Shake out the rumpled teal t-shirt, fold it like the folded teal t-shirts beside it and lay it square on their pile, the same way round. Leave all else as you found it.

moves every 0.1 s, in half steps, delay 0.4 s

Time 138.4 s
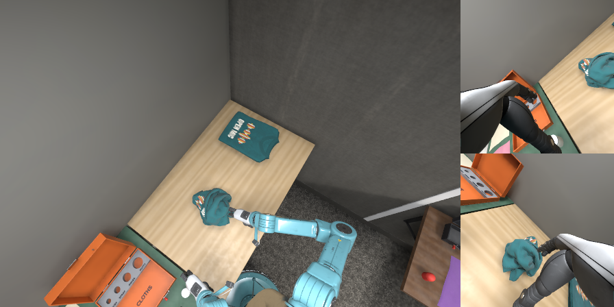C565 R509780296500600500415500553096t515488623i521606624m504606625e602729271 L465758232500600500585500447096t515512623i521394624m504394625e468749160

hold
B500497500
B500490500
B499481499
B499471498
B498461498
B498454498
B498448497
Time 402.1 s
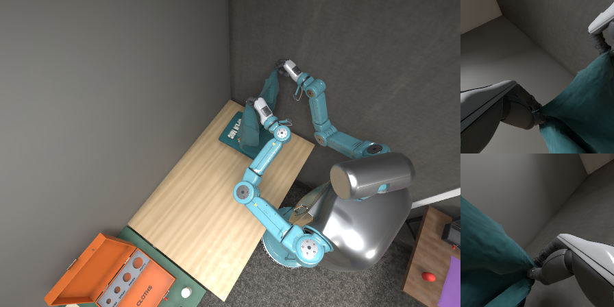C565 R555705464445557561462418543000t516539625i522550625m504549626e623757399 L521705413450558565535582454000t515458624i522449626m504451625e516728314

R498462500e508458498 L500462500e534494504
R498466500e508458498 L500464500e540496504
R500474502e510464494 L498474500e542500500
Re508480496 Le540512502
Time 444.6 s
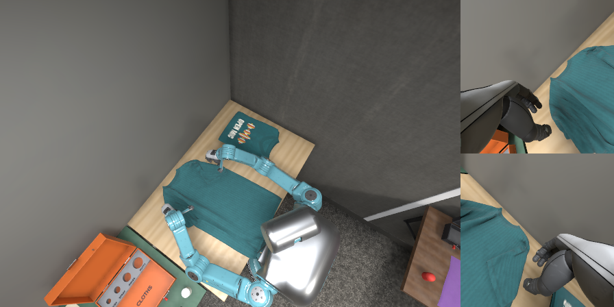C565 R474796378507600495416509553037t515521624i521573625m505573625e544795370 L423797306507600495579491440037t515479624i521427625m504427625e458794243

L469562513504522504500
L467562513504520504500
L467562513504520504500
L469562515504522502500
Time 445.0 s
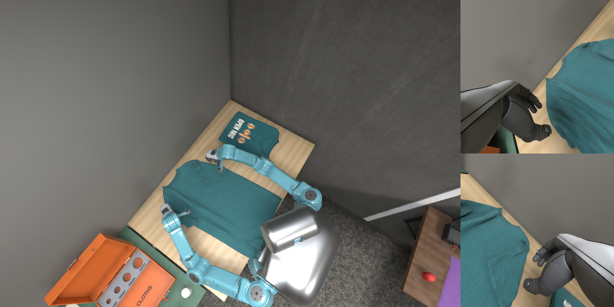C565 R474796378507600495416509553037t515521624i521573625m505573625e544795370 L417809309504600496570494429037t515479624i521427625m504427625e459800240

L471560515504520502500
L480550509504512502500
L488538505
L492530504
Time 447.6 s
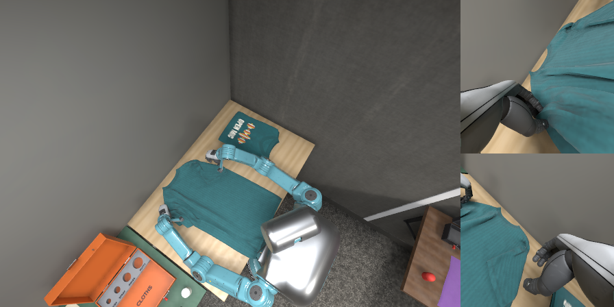C565 R474796378507600495416509553037t515521624i521573625m505573625e544795370 L404840315500600500550500414011t515467625i521440625m504442626e462806242

Lt500494499i500505500m500506499
Lt500493499i500506500
Lt500498499i500506499m500502499
Li500507498
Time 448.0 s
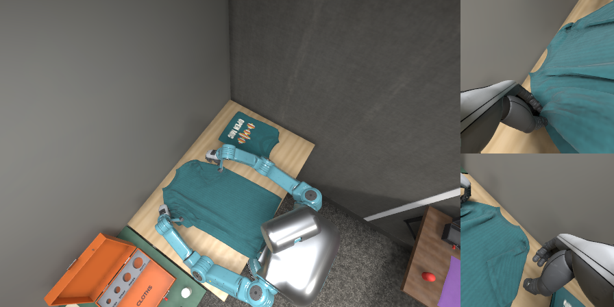C565 R474796378507600495416509553037t515521624i521573625m505573625e544795370 L404840315500600500550500414003t515463625i521444625m504448626e462806242

Lt501483495i499510496m501507497
Lt503466486i498517491m501512494
Lt506454476i497525485m501516491
R498500500 Lt506454474i497527484m501516490
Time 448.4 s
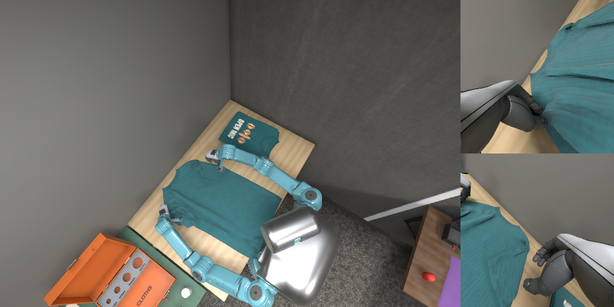C565 R474796378507600495416509553037t515521624i521573625m505573625e544795370 L404840315500600500550500414001t515465626i521449626m504449626e462806242

hold
hold
hold
L494494496502498502500
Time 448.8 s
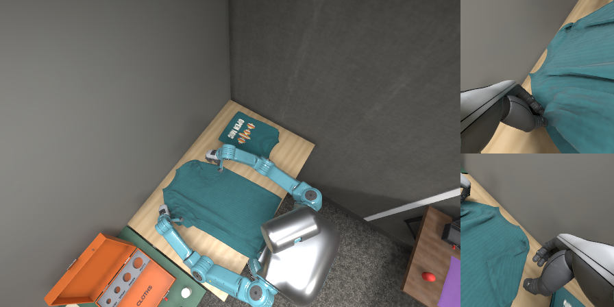C565 R474796378507600495416509553037t515521624i521573625m505573625e544795370 L404840315500600500550500414000t515464625i522449626m504451626e462806242

L488486493504494502500t506455475
L484480491506494504500
L484478491506494504500m501517490
L486480491504492504500
L486480493504492502500
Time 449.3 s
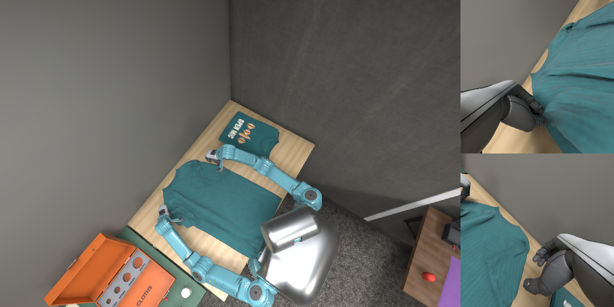C565 R474796378507600495416509553037t515521624i521573625m505573625e544795370 L403839314499600501552502415000t515463625i521448626m505451626e462806241

L484480491506494502500i496529483
L482480491506494504500
L478488489506492504500
L475498487506490504500i496529484
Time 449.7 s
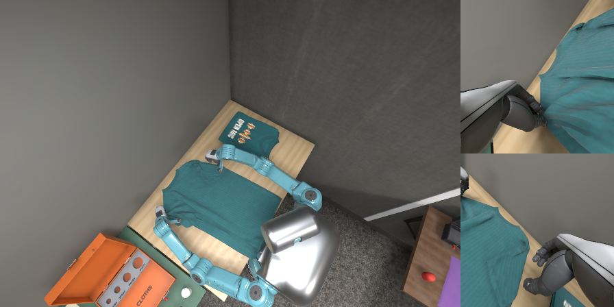C565 R474796378507600495416509553037t515521624i521573625m505573625e544795370 L400835313497600504556506417000t515463625i521448626m504451626e462806240

L471506485504490504500
L471506485504490504500
L471504485506490504500t506455474
L471504485506492504500
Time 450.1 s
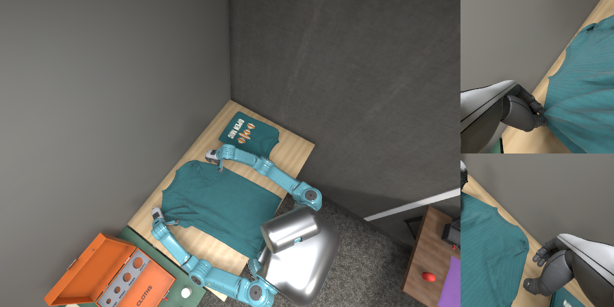C565 R474796378507600495416509553037t515521624i521573625m505573625e544795370 L396832310494599508560510421000t515463625i522448626m504451626e461805238

L469504485504492504500
L469504485504490506500i496530483
L471504485506490506500
L473504487506492504500
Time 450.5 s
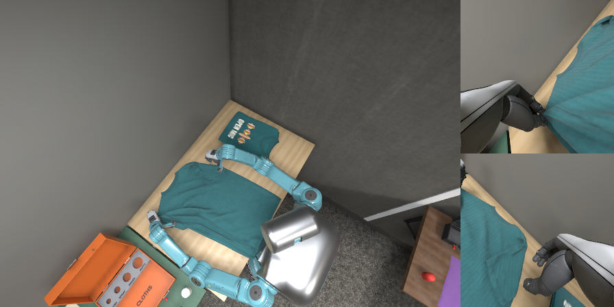C565 R474796378507600495416509553037t515521624i521573625m505573625e544795370 L389833307490599512566516426000t515463625i522448626m504451626e460806236

L482502491502494502500
L494500498
hold
hold
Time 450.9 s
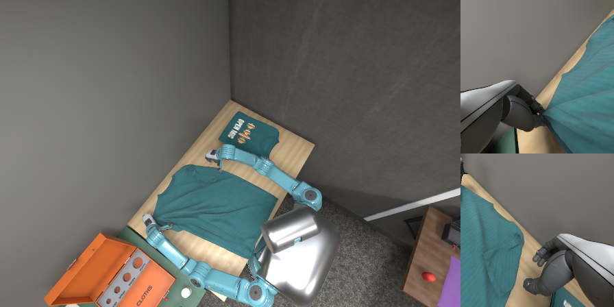C565 R474796378507600495416509553037t515521624i521573625m505573625e544795370 L383833304486598514569520431000t515463625i522448626m504451626e460805236

hold
L500512500498500498500
L500522502496500494500
L498526502494500494500
L498524502494500494500
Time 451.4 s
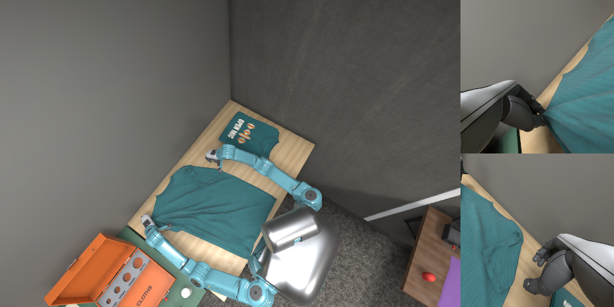C565 R474796378507600495416509553037t515521624i521573625m505573625e544795370 L381834303485598514570521432000t515463625i522448626m504451626e460805236

L500518500496500496500
hold
hold
hold
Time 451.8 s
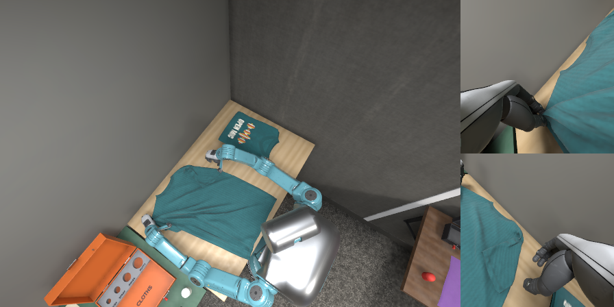C565 R474796378507600495416509553037t515521624i521573625m505573625e544795370 L381838304488599511571516432000t515463625i522448626m504451626e460803239

hold
Lt505463481i497523488m501510493
Lt502488494i499501497m500492499
Lt501514499i499481500m500477500
Lt501523499i499478500m501477500
Lt500527500i500475499m502482499
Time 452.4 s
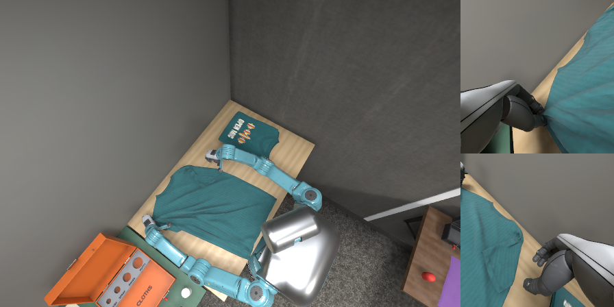C565 R474796378507600495416509553037t515521624i521573625m505573625e544795370 L381839304490599510571514431000t515463625i522448626m504451626e460803239

Lt500514500i500488499m502489499
Lt500506500m501495500
hold
Li500501501
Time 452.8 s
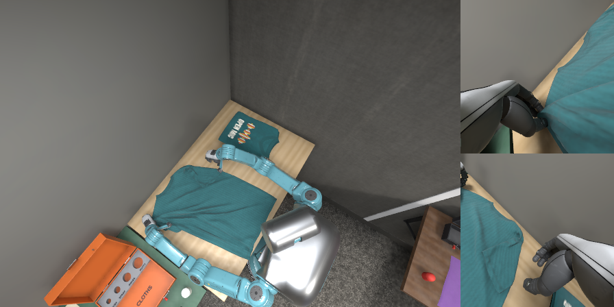C565 R474796378507600495416509553037t515521624i521573625m505573625e544795370 L381839304490599510571514431024t516472624i521434626m502432626e460803239

hold
Lt500501501
hold
hold
hold
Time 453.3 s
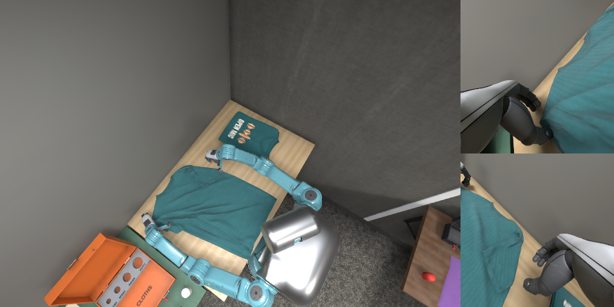C565 R474796378507600495416509553037t515521624i521573625m505573625e544795370 L381839304490599510571514431048t515485624i521422625m504422625e460803239

L498482498
L498462496
L496450496500500500500t500499500
L500452494
L513460481496500498500
L530468467494498494500
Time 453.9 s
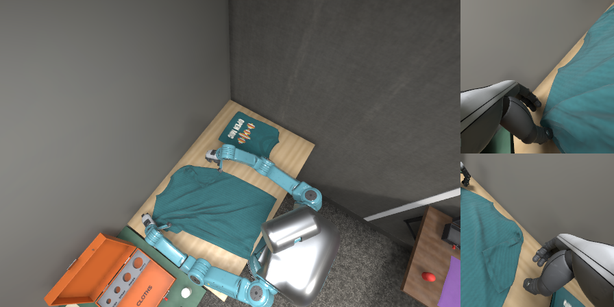C565 R474796378507600495416509553037t515521624i521573625m505573625e544795370 L381837303490599510571514431048t515486625i521423626m504422625e459801239

L538472462492498492500
L538472460492498492500
L538474460492498492500
L538474460492498492500
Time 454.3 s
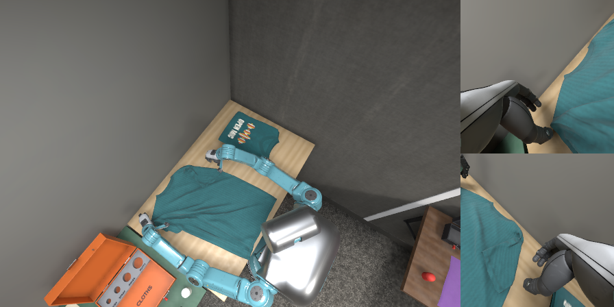C565 R474796378507600495416509553037t515521624i521573625m505573625e544795370 L382828301490599509571513431047t515485625i521423626m504422625e458800237

L538472462492498492500e496498466
L538472462492498492500
L540472462492498492500
L536474464494498492500
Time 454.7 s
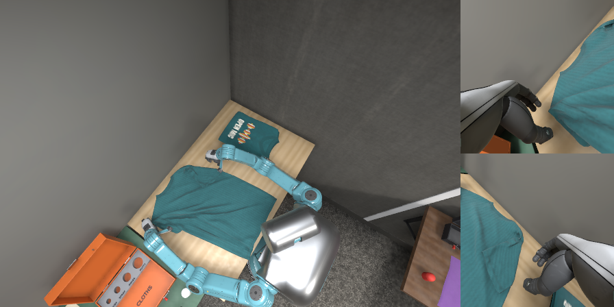C565 R474796378507600495416509553037t515521624i521573625m505573625e544795370 L390822293496600503573505432047t515485625i521423626m504422625e458803229

L521484477496500494500
hold
L500500500
hold
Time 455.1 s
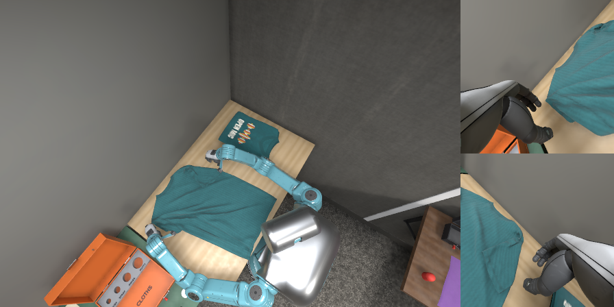C565 R474796378507600495416509553037t515521624i521573625m505573625e544795370 L400815283502600498574497433047t515485625i521423626m504422625e457803221

hold
R500496500
R500490500e500492496 L500502500e504494498
R502482498e502484492 Le508488496
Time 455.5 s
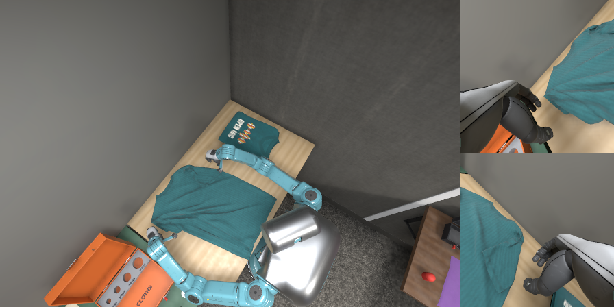C565 R474796378507600495416509553037t515521624i521573625m505573625e544795370 L402814281504600497574495433047t515485625i521423626m504422625e457803220

R502476498e504478490 Le512484497
R500474500e505472488 L500504500e514482497
R500470500502500500500e505466488 Le516478497
R500464500e507462488 Le516476497
R500462500e505458486 Le518472497
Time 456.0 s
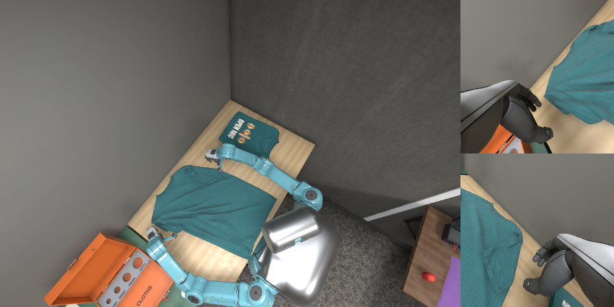C565 R474794377507600495416509553037t515521624i521573625m505573625e544793369 L402814281504600497574495433047t515485625i521423626m504422625e458802220

R500460500e507454486 Le518470497
R500458500e507452486 Le518468497
R500458500e505454486 Le518468499
R500460500e505454486 Le518468499
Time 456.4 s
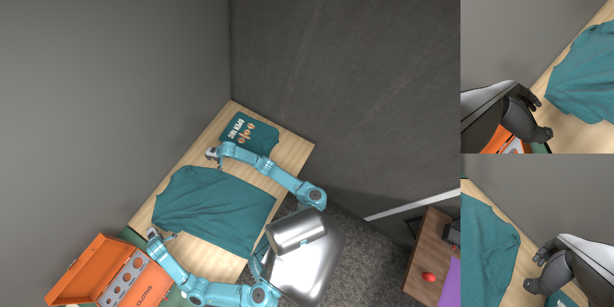C565 R474787377507600496415508553037t515521624i521573625m505573625e545785367 L402814281504600496574495433047t515485625i521423626m504422625e461797219

R500460500e507454486 Le518468501
R500462500e507454486 L500500500e518466501
R498466500e505458488 Le516468503
R498470500e505464488 L500498500e512472503
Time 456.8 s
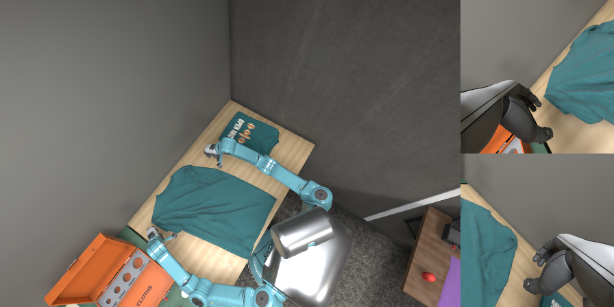C565 R474778377507600496416508553037t515521624i521573625m505573625e546775364 L402814281504600497574495433047t515485625i521423626m504422625e465790219

R500476502e502470490 Le510476500
R500480502e500476492 Le508480500
R500486500e500484492
R498490500 L500498500
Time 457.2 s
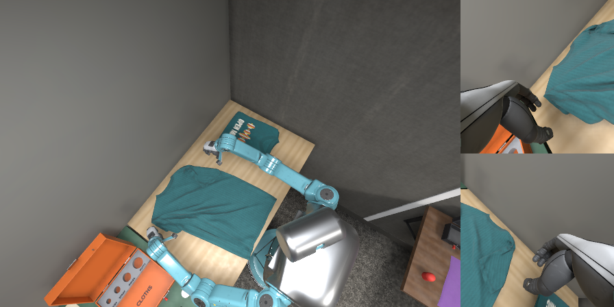C565 R474770377507600496415508553037t515521624i521573625m505573625e547765361 L402814281504600496574495433047t515485625i521423626m504422625e468783219

L500498500
hold
hold
hold
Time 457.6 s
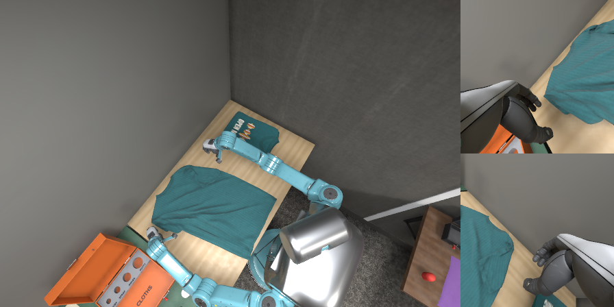C565 R474765377507600496415508553037t515521624i521573625m505573625e548759359 L402814281504600496574495433047t515485625i521423626m504422625e470778220

hold
R500500500 L498498498 B499500499
R500500500498500500500 L498500496500498500500 B499501498
L500498494 B499502496
R500500500500500500500 L498500492500498500500 B499502495
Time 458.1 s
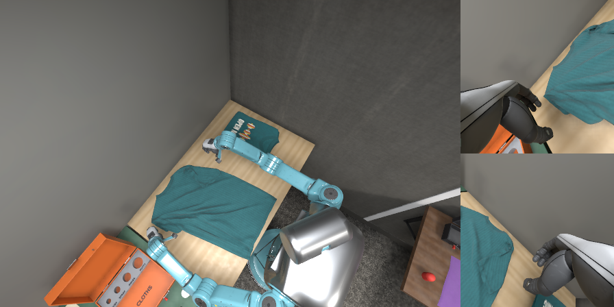C565 R474765378507600496415508553037t515521624i521573625m505573625e547759359 L402814281504600496574495433047t515485625i521423626m504422625e470779220

R500500500 L496500490500498500500 B498502495
L496500490500498500500 B498502494
L497500488500496500500 B498503492
L497500486500496500500 B497504491
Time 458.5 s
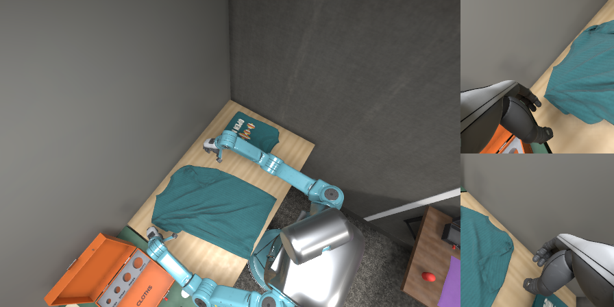C565 R475765378507600495416509554037t515521624i521573625m505573625e548759358 L402814281504600497574495433047t515485625i521423626m504422625e470779219

L497500484500496500500 B497504490
L495498482500496500500 B497504489
L495500482500494500500 B497505488
L495500480500494500500 B496505488
